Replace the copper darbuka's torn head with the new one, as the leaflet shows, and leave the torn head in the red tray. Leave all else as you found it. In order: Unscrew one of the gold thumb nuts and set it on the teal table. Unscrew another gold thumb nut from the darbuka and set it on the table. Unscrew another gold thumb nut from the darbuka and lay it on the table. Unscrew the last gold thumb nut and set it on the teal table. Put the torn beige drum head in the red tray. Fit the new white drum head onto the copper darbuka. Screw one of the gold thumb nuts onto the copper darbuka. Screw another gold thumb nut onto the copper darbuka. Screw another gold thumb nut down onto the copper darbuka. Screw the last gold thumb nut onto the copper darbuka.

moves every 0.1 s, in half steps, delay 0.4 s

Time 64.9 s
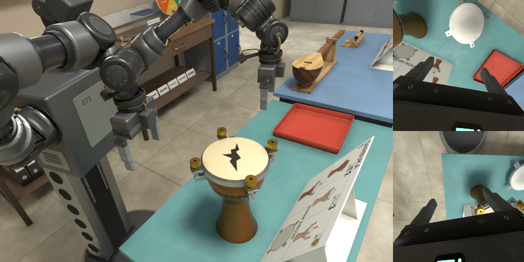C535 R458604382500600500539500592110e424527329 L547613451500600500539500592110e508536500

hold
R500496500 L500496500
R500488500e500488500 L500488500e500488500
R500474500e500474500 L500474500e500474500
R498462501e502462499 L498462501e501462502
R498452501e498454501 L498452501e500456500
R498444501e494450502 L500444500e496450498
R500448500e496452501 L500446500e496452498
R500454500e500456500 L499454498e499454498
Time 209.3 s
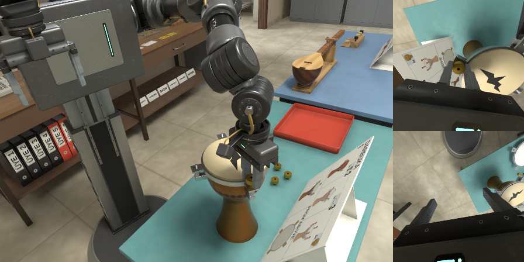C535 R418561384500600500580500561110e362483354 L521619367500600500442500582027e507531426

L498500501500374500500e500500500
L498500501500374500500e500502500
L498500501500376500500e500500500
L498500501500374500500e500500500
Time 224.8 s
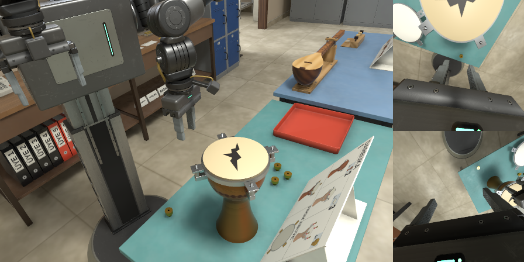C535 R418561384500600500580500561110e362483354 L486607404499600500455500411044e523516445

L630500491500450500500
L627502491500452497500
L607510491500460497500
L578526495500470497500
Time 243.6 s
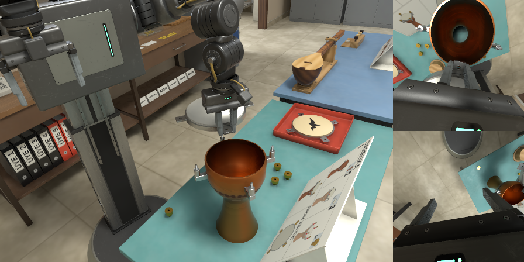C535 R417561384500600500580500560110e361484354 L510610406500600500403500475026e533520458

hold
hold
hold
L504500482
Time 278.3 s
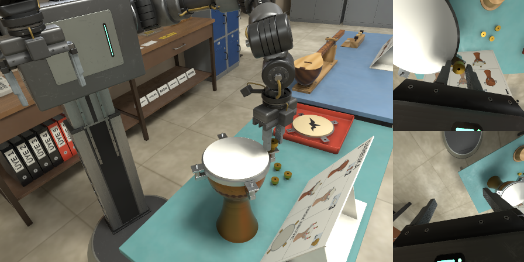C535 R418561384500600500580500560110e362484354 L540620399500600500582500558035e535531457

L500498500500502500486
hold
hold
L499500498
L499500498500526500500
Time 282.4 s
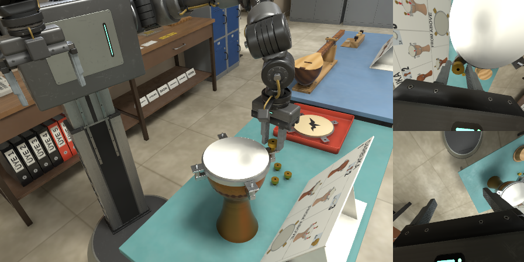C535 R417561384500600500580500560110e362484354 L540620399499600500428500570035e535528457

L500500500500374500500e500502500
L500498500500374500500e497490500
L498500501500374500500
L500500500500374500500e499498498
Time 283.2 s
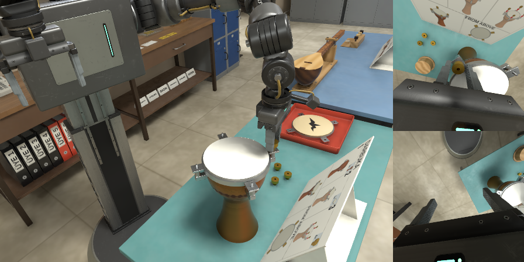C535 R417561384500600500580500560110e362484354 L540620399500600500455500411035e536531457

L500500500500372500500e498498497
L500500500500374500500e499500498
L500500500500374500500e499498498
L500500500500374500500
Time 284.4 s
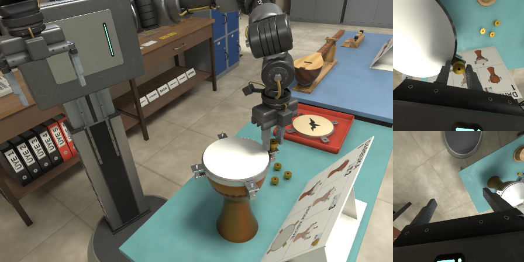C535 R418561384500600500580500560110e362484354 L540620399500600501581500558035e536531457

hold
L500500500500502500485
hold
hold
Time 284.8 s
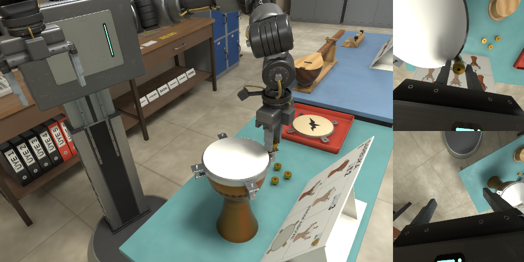C535 R418561384500600500580500560110e362484354 L540620399500600500566500575035e536532457

hold
L497498500500508500500
L497498500500548500500
L498498501500592500500e494476499
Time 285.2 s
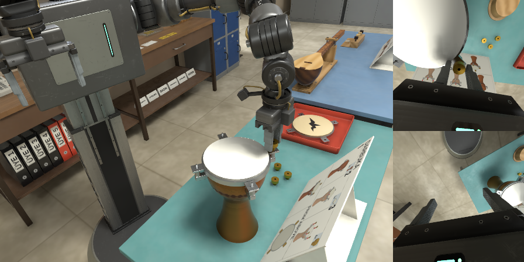C535 R417561384500600500580500560110e362484354 L540620399500600500566500575028e536532457

L498498501500618500500
L497498500500618500500
L497498500500592500500
L497498500500564500500
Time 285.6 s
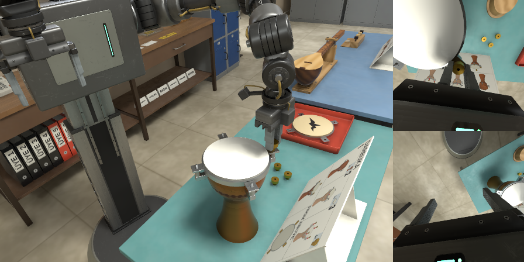C535 R418561384500600500580500560110e362484354 L540620399500600500570500572025e536531457

L499500498500546500500
L497498500500542500500e500502500
L497498500500540500500
L497500500500546500500
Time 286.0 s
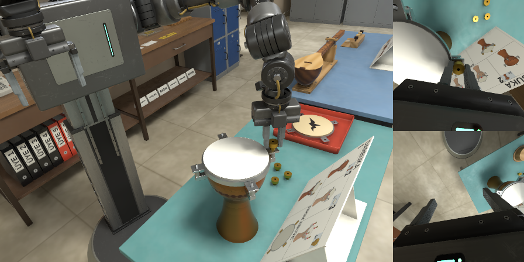C535 R418561384500600500580500560110e362484354 L540620399500600500600500496025e534527456

L499500498500572500500e500500500
L497498500500604500500
L497498500500620500500e501500502
L497498500500624500500e502502503
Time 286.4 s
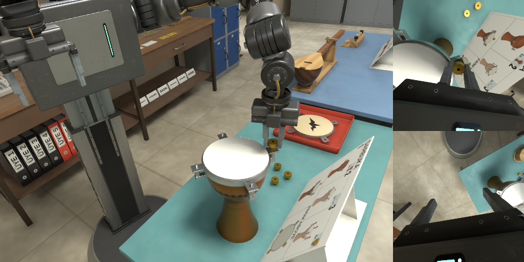C535 R418561384500600500580500561110e362484354 L540620399500600500594500466025e534526456

L497500500500624500500
L497500500500624500500e500500500
L497498500500624500500e500500500
L497500500500624500500e503508500
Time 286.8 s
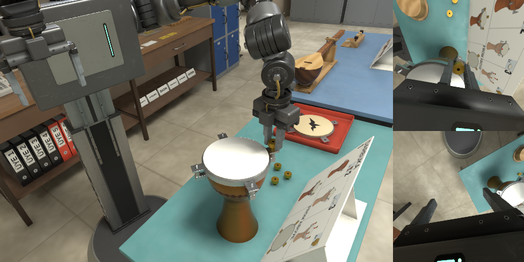C535 R418561384500600500580500560110e362484354 L540620399500600500555500416025e534526456

L497500500500624500500
L497500500500620500500e501502502
L497498500500592500500
L498498501500562500500
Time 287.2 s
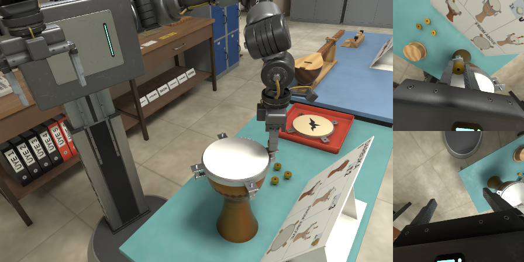C535 R418561384500600500580500560110e362484354 L540620399500600500471500404025e534526456

L497498500500544500500e501502502
L497498500500542500500
L498500501500540500500
L498500501500542500500
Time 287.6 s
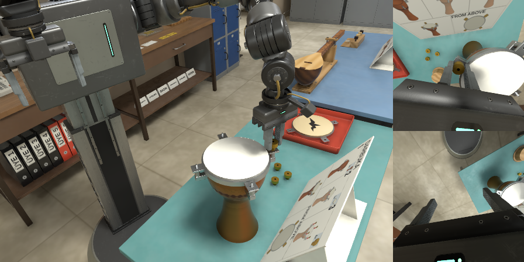C535 R418561384500600500580500560110e362484354 L540620399500600500412500453025e534526456

L497498500500540500500
L497498500500540500500e503508500
L497498500500540500500
L498500501500538500500
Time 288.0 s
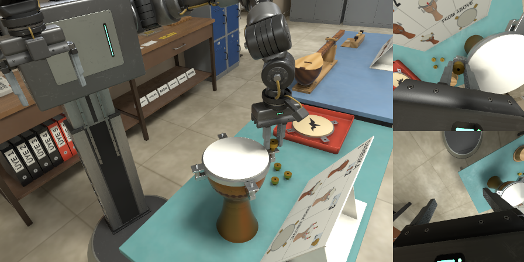C535 R418561384500600500580500560110e362484354 L540620399500600500402500482025e534526456

L498500501500538500500
L497498500500538500500
L497498500500530500500
L497498500500520500500
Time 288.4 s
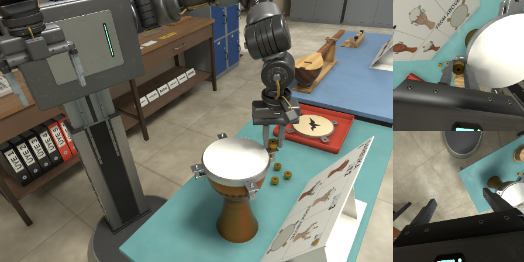C535 R418561384500600500580500560110e362484354 L540620399500600500401500511025e534526456

L498498501500514500500
L498498501500512500500e502504503
L498498501500498500500e500500500
hold
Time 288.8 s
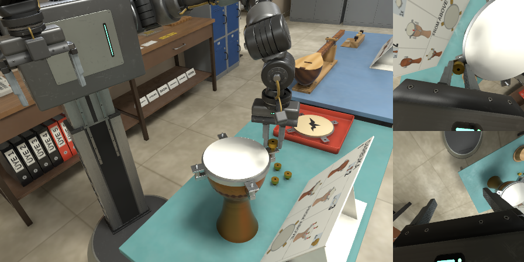C535 R418561384500600500580500560110e362484354 L540620399500600500407500536025e533525456

hold
L499498498
hold
L499498498500502500500
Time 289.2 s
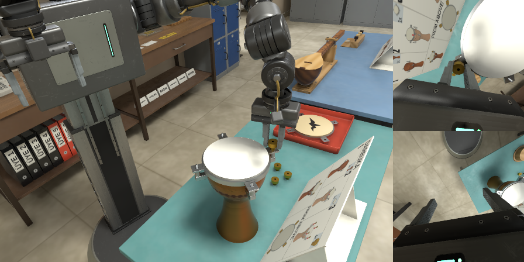C535 R418561384500600500580500560110e362484354 L540620400500600500409500542025e533525456

L499498498500512500500e503508500
L499498498500526500500
L498498501500534500500
L498498501500532500500
L498498501500522500500
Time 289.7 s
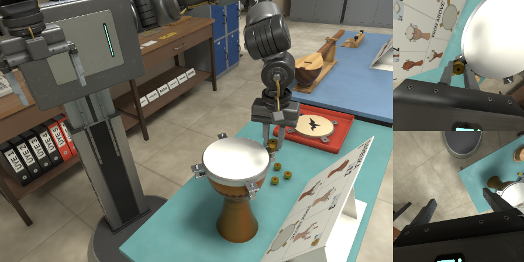C535 R418561384500600500580500560110e362484354 L540620400500600500408500540025e533525456

hold
hold
hold
L498498501500500500519
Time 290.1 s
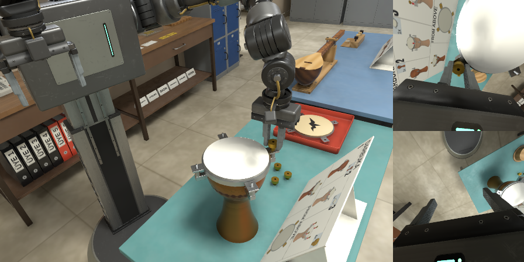C535 R418561384500600500580500560110e362484354 L540620399500600500419500559025e533525456

hold
hold
hold
L500490500
L500470500
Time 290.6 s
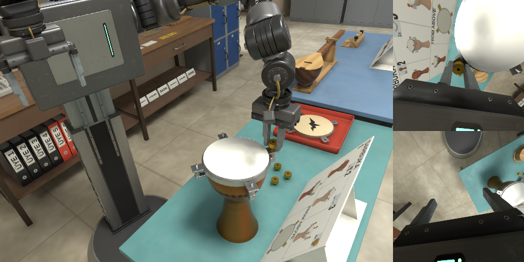C535 R418561384500600500580500560110e362484354 L540620399500600500420500560026e533525455

L502450506500496500500
L505436516500488500500
L512442533499474498500
L518464551500456500500
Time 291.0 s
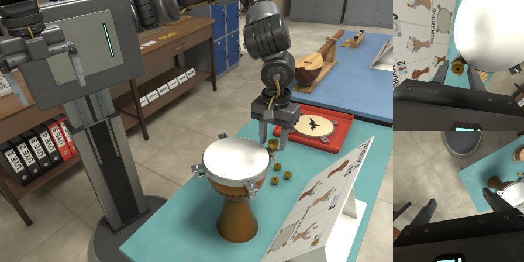C535 R417561384500600500580500560110e362484354 L540620399500600500420500560044e533524456

L525492568500440500500
L533514578500426500500
L531536579500414500500
L527558574501408502500
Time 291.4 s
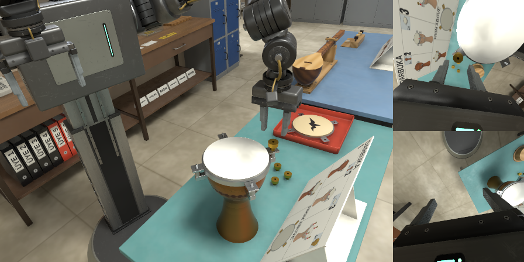C535 R417561384500600500580500560110e362484354 L541608402500600500415500553044e534518461

L525574568501406502500
L525586564500404500500
L521592559500404500500
L519598556500404500500
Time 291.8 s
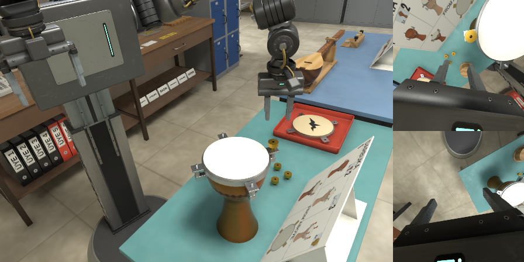C535 R418561384500600500580500560110e362484354 L546609415500600499401501514044e541521475

L519600553500404500500
L519602553500404500500e507566532
L519604553500404500500e505564531
L520604550499404498500e503566528
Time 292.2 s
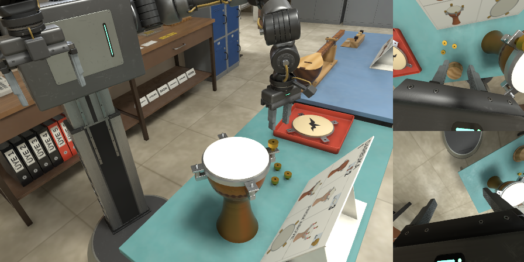C535 R417561384500600500580500560110e362484354 L552627430500600500418500443044e546534486

L520606550499406498500e499566526
L518608551499406498500
L515604544500418500500
L511602532500440500500
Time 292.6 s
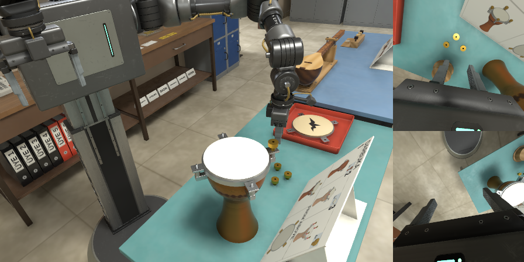C535 R418561384500600500580500560110e362484354 L556648441499600500472500404044e548548493

L507588517499464498500
L502568506
L500540500
L499518498
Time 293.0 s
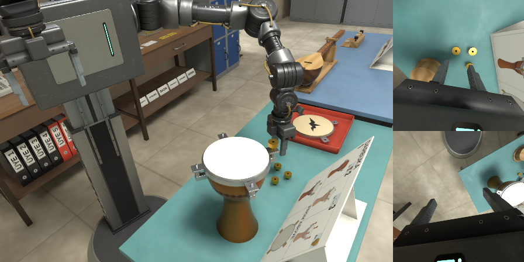C535 R418561384500600500580500560110e362483354 L559667450500600500529500404044e548562497

hold
L498500501500500500500
hold
L500502500500498500500
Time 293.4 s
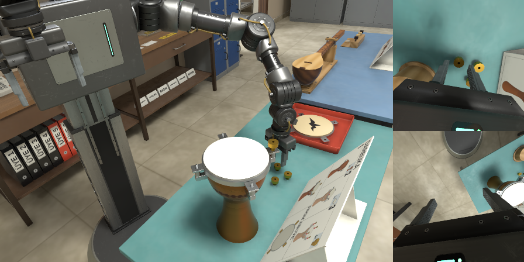C535 R418561384500600500580500560110e362483354 L561683453500600500550500413044e545572495

L500512500500492500500
L499524498500486500500
L499530498500488500500
L502528499
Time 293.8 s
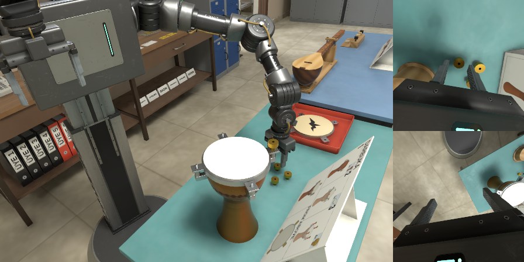C535 R418561384500600500580500560110e362483354 L561685453500600500550500413044e545572494

L500518500
hold
hold
L498500501500500500476
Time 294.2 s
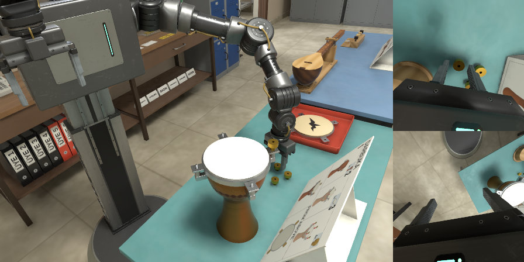C535 R417561384500600500580500560110e362483354 L561688453500600500555500417044e544575493

hold
hold
hold
hold
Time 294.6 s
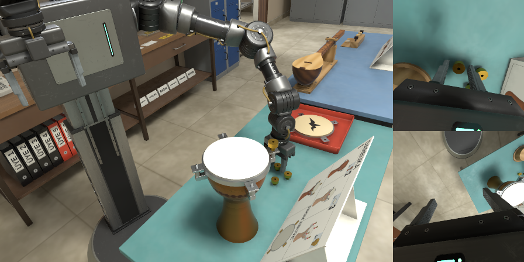C535 R417561384500600500580500560110e362483354 L561691453500600500556500417044e543577492

hold
hold
hold
L500478500
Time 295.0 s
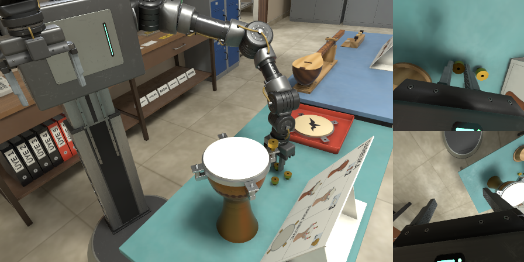C535 R418561384500600500580500560110e362483354 L560691453500600500556500417026e543577492

L500450500
L498416497500498500500e519440529
L491392492500494500500e520430530
L483378483500486500500e516428525
L473372473501478502500
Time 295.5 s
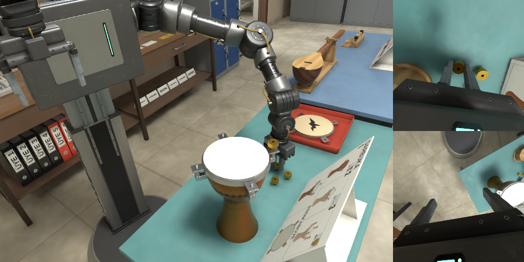C535 R418561384500600500580500560110e362484354 L560690453500600500556500417026e544576493

L463374467501472502500
L460376462501470502500
L459376461501468502500
L456374458501466502500e502422476
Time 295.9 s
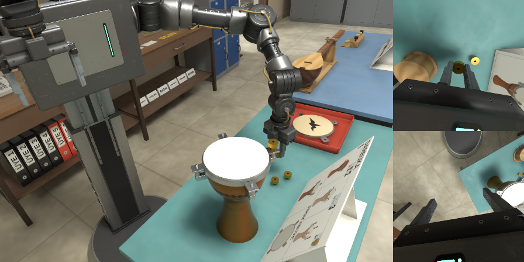C535 R418561384500600500580500560110e362484354 L559670451501600500560499420025e547563499

L452380456501466502500e497398462
L446386450501466502500e489386451
L436392440501464502500e482394441
L429404433501462502500e473406430
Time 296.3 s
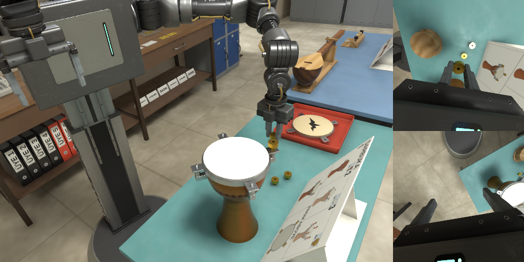C535 R418561384500600500580500560110e362483354 L552645444500600500575499433025e549552500

L420422425501460502500e470428418
L414438420500462500500e466450410
L406456413500464500500e458452402
L402470411500464500500e449460394
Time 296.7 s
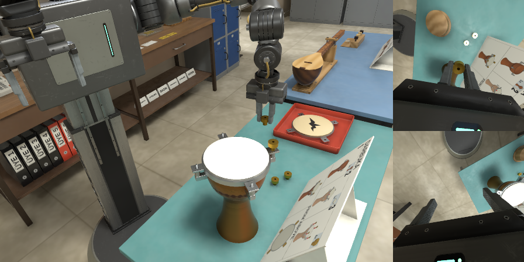C535 R417561384500600500580500560110e362484354 L541622435500600499588500453025e547531491

L401484409501466502500e446476393
L400494408500468503500e446494396
L401500409498468501500e440504398
L404500410498468501500e435508401
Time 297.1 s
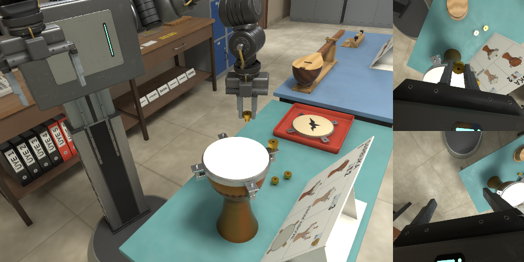C535 R418561384500600500580500560110e362484354 L526609421500600500597500475025e540519474

L411502419498472501500e436510413
L426506433500476500500
L455518459499484498500
L477528479
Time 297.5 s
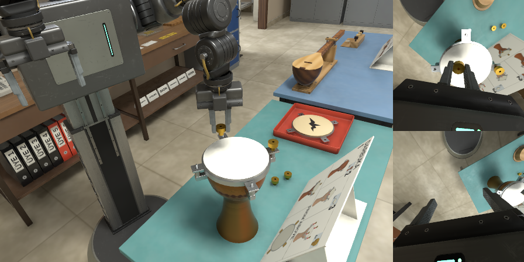C535 R417561384500600500580500560110e362484354 L504606400500600501600500502025e528516452

L496522495
hold
L501500502
hold
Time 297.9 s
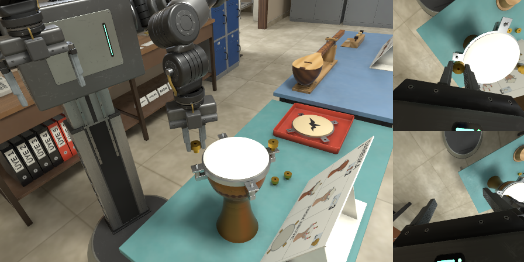C535 R417561384500600500580500560110e362484354 L489607387500600501598500518025e516519437

hold
hold
hold
L501504502
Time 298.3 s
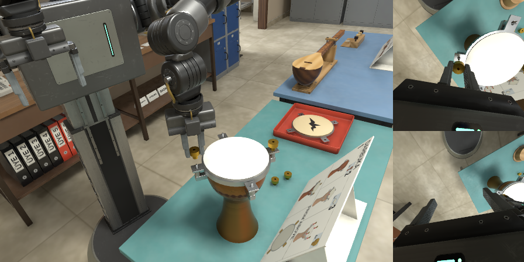C535 R418561384500600500580500560110e362484354 L488611386500600500598500520025e516521436

L501508502
L501512502
L502512499
L502512499
